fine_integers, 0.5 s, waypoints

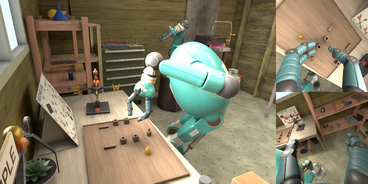R 285 -295 361, 70 52 -50, 48 -85 -21, 126, tips 0 -75 146, 12 74 147, -12 74 147. L 217 611 146, 23 24 -94, 95 -24 17, 33, tips 0 26 146, 12 -25 147, -12 -25 146. Base. Camera 20 1261 525, 26 -89 -37, -96 -29 2
28518,-29473,36081,-23548,-4701,-12616,12610,0,-7488,14559,1151,7363,14674,-1151,7363,14674,21684,61127,14570,-23848,-19065,-5249,3322,0,2564,14567,1151,-2454,14661,-1152,-2483,14631,0,0,0

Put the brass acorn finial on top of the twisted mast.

28536,-29466,36084,-23555,-4699,-12615,12610,0,-7487,14560,1151,7361,14675,-1152,7360,14675,14853,66360,6258,-22651,-21665,-6,3312,0,2482,14563,1152,-2391,14651,-1151,-2413,14620,-6,-24,3
